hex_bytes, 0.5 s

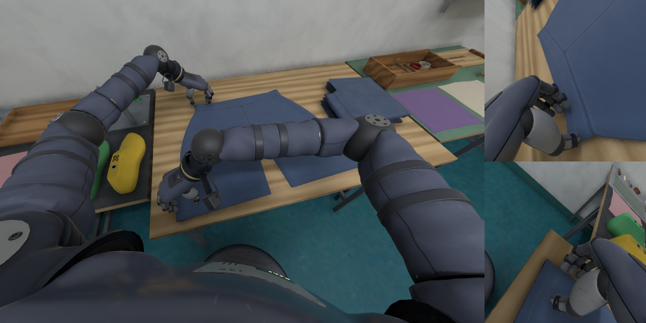R -160 454 164, 0 100 0, -96 0 -30, 39, tips 15 20 124, 21 74 125, 4 74 125, -12 74 122, -28 76 109. L -174 457 606, -5 99 13, -95 -1 -30, 38, tips 15 -20 125, 21 -73 125, 4 -73 125, -12 -74 122, -28 -76 110. Base. Head 12 56. Camera 486, 0 83 56, 100 0 0

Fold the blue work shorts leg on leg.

8017EB8618008027E499280080080080080080080080080080080080080080080080E7F184580080080099B800800800800800800800800800800800800800800800800800800800800
